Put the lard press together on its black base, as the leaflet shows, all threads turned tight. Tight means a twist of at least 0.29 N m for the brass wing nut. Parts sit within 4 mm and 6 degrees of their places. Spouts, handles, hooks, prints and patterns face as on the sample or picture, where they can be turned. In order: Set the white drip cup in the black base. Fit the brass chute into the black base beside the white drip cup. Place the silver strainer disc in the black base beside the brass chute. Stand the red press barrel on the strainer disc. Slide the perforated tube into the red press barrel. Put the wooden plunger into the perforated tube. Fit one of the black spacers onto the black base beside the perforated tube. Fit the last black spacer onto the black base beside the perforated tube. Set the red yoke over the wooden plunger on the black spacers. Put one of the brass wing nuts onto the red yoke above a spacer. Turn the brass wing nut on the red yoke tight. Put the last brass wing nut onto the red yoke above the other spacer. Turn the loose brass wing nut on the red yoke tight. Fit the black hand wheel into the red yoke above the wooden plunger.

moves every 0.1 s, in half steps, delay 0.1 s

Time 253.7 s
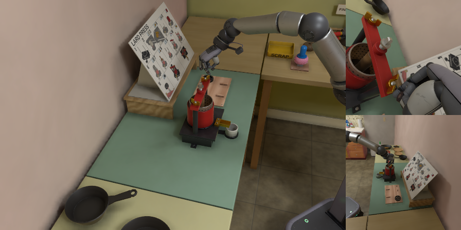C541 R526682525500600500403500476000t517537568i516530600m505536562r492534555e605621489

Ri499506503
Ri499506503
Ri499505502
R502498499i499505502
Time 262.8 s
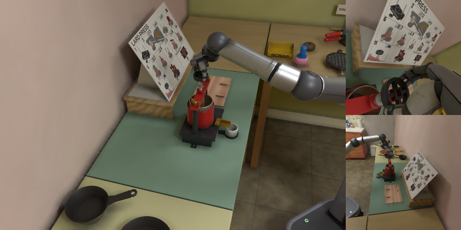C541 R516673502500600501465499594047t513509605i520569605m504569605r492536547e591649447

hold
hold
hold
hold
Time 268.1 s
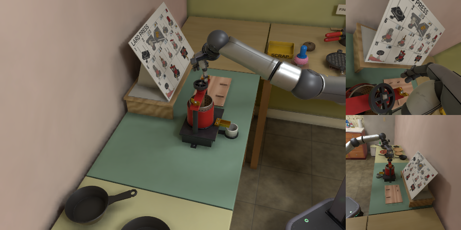C541 R517667502500600500464500593070t513498605i520581606m505581606r492534555e591645450

hold
hold
R503498498
hold
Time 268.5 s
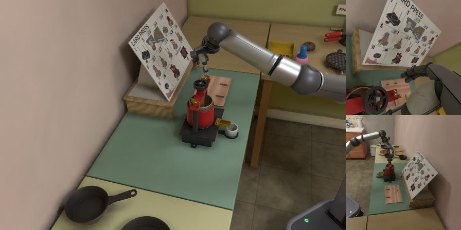C541 R517663502500600500464500593070t513498605i520581606m505581606r492534555e591645451

hold
hold
hold
hold
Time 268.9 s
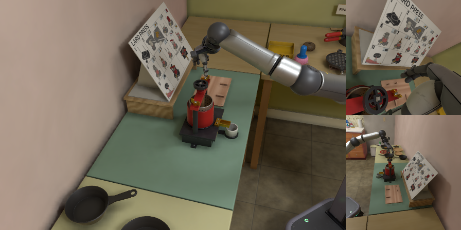C541 R517663502500600500464500593070t513498605i520581606m505581606r492534555e591645451

hold
hold
hold
hold
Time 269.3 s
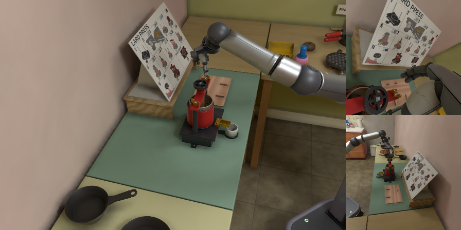C541 R517663502500600500464500593070t513498605i520581606m505581606r492534555e591645451

done
